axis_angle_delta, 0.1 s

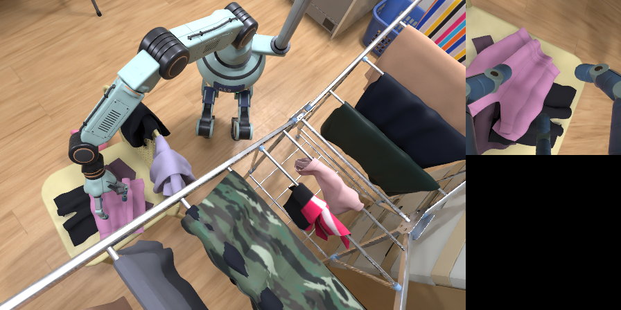R 628 -397 638, 50 8 -86, 51 -83 22, 79, tips 0 -48 147, 41 24 147, -41 24 147. Camera 745 -54 1552, -34 8 -94, -4 99 10

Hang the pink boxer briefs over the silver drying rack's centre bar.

position: 0.4 -0.7 -5.3; rotation: -0.34 0.70 -0.62 3.2; thumb: 0.0 0.0 0.0; index: 0.0 0.0 0.0; middle: 0.0 0.1 0.0
